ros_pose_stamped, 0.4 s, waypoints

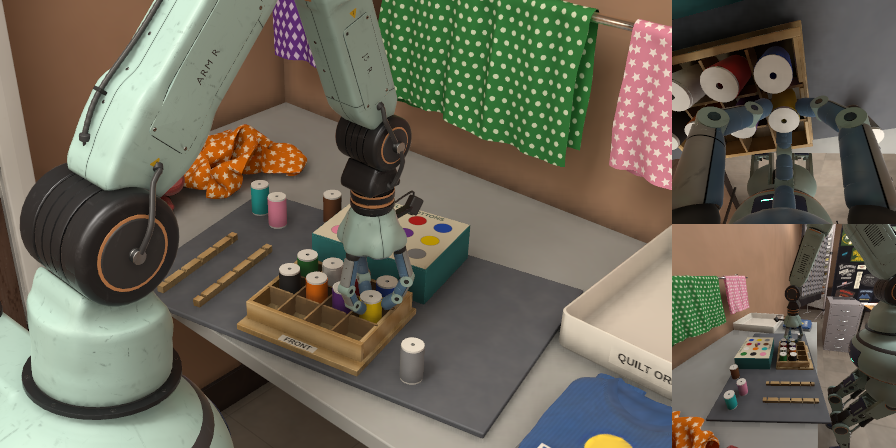R 381 -16 854, 1 0 -100, -51 -86 0, 27, tips 0 -22 146, 19 11 146, -18 11 146. Base. Camera -447 -712 1603, 64 59 -50, 68 -74 0
pose: {position: {x: 0.3811, y: -0.0159, z: 0.8539}, orientation: {x: -0.964, y: 0.265, z: -0.003, w: 0.001}}
gripper: {position: 0.0274}
thumb: {thumb_x: 0.0000, thumb_y: -0.0218, thumb_z: 0.1461}
index: {index_x: 0.0192, index_y: 0.0107, index_z: 0.1463}
middle: {middle_x: -0.0183, middle_y: 0.0107, middle_z: 0.1462}
base: {forward: 0.0000, left: 0.0000, turn_left: 0.000}

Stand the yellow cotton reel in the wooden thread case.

pose: {position: {x: 0.3808, y: -0.0159, z: 0.8542}, orientation: {x: -0.964, y: 0.265, z: -0.003, w: 0.001}}
gripper: {position: 0.0378}
thumb: {thumb_x: 0.0000, thumb_y: -0.0276, thumb_z: 0.1462}
index: {index_x: 0.0238, index_y: 0.0130, index_z: 0.1464}
middle: {middle_x: -0.0230, middle_y: 0.0127, middle_z: 0.1464}
base: {forward: -0.0007, left: -0.0004, turn_left: 0.000}
